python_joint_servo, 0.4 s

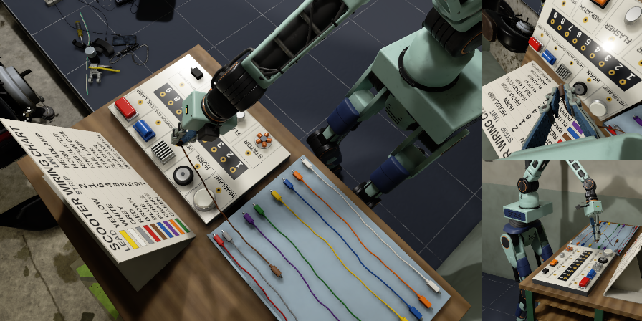R joints 3 34 -3 99 -36 27 -41, 645 -142 184, 38 -33 -86, -81 34 -48, 13. Torso joints 402. Base. Camera 729 269 945, -21 -35 -91, -87 50 1
arm.servo_j([0.056, 0.592, -0.054, 1.720, -0.626, 0.470, -0.716])
arm.gripper.move(0.013)
torso.move(0.402)
base.move(0.000, 0.000, 0.000)

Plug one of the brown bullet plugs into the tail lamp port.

arm.servo_j([0.606, 0.560, 0.209, 1.769, -0.126, 0.323, -1.240])
arm.gripper.move(0.000)
